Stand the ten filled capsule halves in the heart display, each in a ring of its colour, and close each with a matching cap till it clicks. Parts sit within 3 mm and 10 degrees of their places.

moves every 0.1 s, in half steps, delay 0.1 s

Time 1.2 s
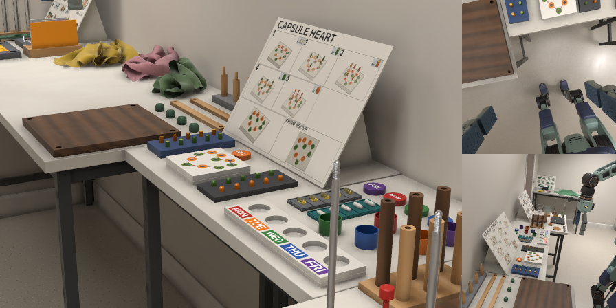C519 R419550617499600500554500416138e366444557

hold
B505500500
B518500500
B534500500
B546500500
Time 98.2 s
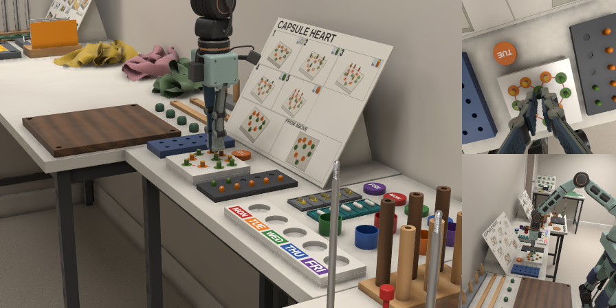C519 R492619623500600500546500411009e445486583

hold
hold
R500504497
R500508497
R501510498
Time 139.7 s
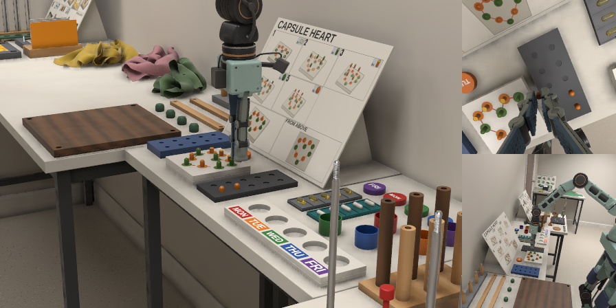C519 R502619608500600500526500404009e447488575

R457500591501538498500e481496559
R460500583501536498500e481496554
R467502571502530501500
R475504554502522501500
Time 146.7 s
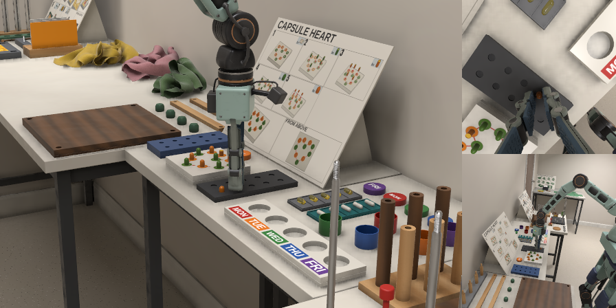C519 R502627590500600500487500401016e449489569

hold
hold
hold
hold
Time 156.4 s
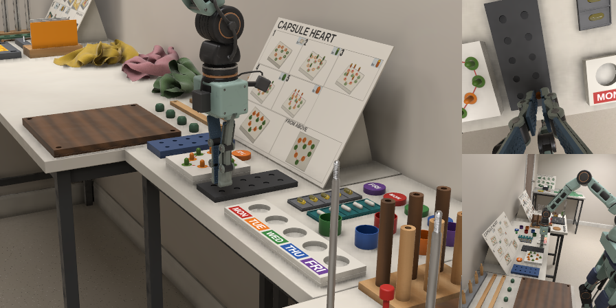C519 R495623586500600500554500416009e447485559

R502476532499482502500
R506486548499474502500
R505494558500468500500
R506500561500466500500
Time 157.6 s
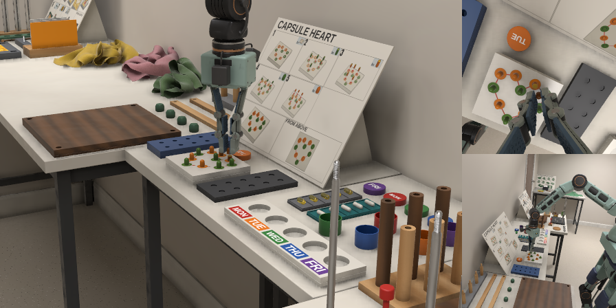C519 R498619618500600499594500465009e450492573

R503502510
hold
hold
hold
hold
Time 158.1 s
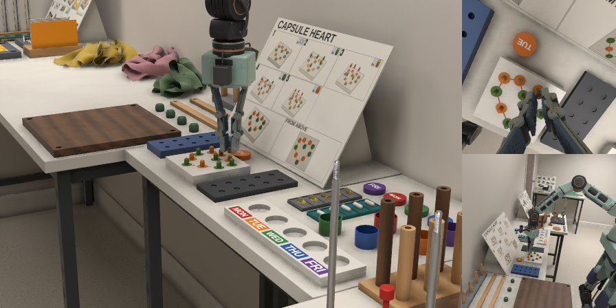C519 R499619621500600500595500470009e450493573

hold
R499504502
R499508504
R500512503
R500510500
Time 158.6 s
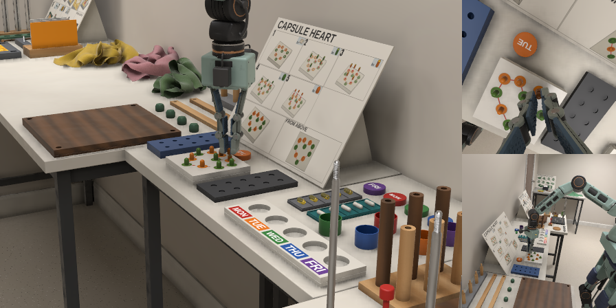C519 R499620622500600500595500470009e451494574

R500506500
hold
hold
R500500500
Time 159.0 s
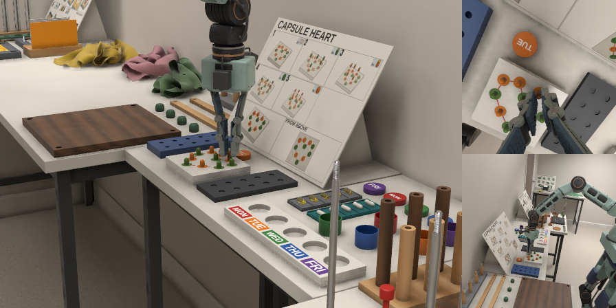C519 R499622622500600500595500470009e451495574

hold
hold
hold
R500506500
R500512500
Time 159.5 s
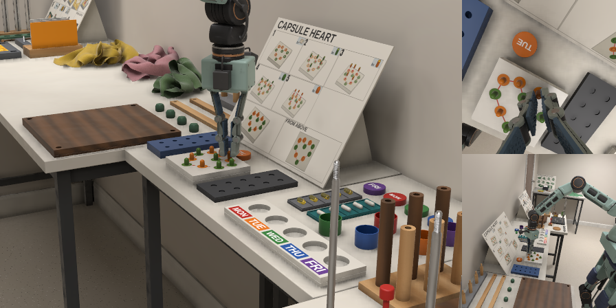C519 R499622622500600500595500470009e451495574

R500516500
R500514500
R498516499
R498518499
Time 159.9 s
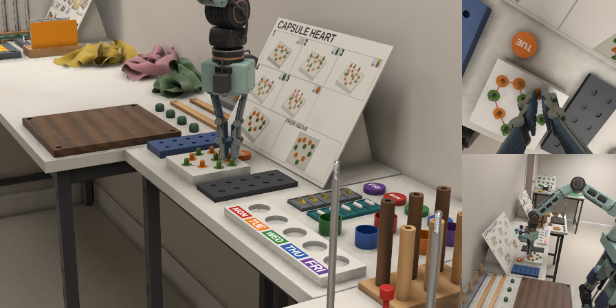C519 R499623622501600500595499470009e451496574

hold
hold
R498510499
R498504499
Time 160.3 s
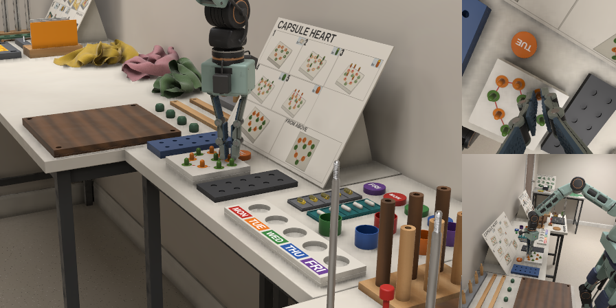C519 R499624622501600500595499470009e451496575

R498502499
R498500499499500502510
R498500499499500502506
hold
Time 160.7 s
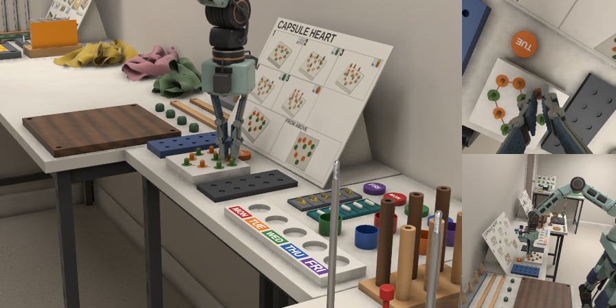C519 R499624622500600500595500470013e451496575

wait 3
R502498501
R500492500500500500540
R500478500500500500540
R497464498501500498540
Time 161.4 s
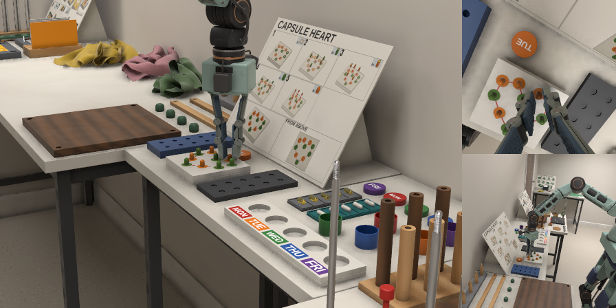C519 R499623622500600500595500470016e451495575

R483448492500500500540
R470434484500500500530
R463424479
R462422477
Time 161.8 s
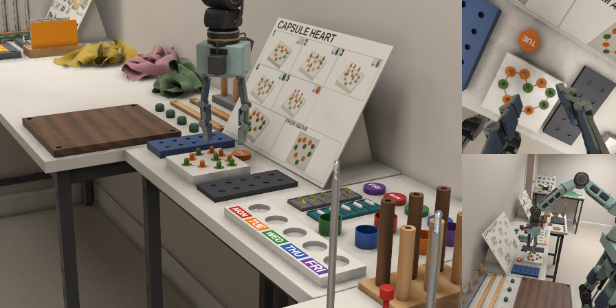C519 R495612620501600500595499470068e447486572

R464430482
R468438482
R476452486e475468477
R482464491
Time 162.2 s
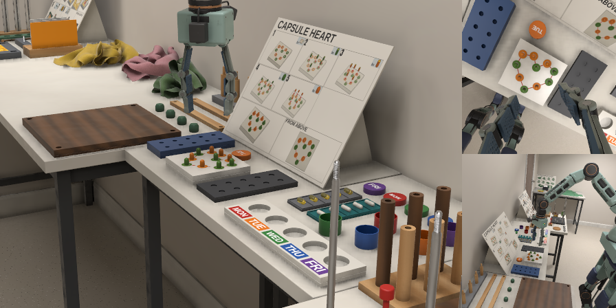C519 R488597616501600500595499470070e437472566

R489480494
R494492498
hold
hold
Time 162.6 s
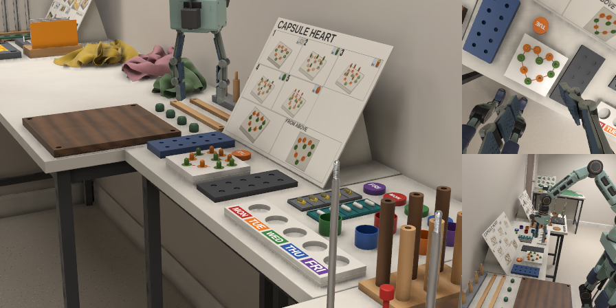C519 R485591614501600500595499470070e434469564

hold
hold
hold
hold
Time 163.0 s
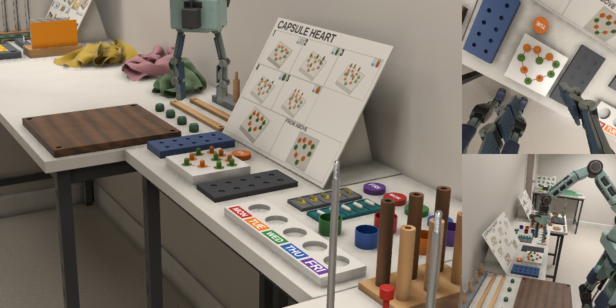C519 R485591614500600500595500470070e434469564

hold
hold
hold
hold
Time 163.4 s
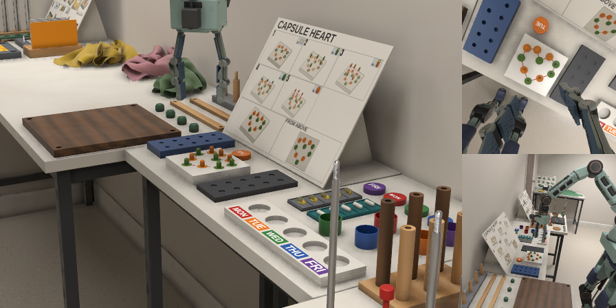C519 R485591614500600500595500470070e434469564

done
